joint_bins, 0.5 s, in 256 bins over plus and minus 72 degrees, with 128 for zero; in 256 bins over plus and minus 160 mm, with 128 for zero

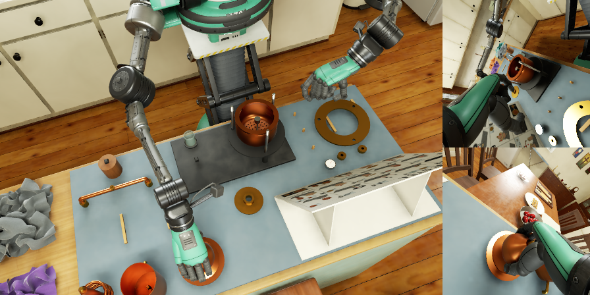R joints 70 33 -57 47 55 -53 11, 707 -320 59, 1 -1 -100, 100 0 1, 68, tips 16 6 124, 21 88 125, 4 90 125, -13 85 122, -28 85 109. L joints 68 55 -53 106 109 -74 -68, 458 122 208, 28 -16 -95, 30 95 -7, 36, tips 15 -12 111, 15 -82 112, 6 -44 75, -10 -40 66, -22 -39 59. Torso joints 312. Base. Camera 928 -279 929, -51 11 -85, 32 95 -7

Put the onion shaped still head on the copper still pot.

127 142 131 163 128 111 138 142 128 128 128 128 128 128 128 128 128 128 128 128 128 128 128 128 128 128 128 128 128 128 96 128 128 128 128 128 128 128 128 128 128 128 128 128 128 128 128 128 128 128
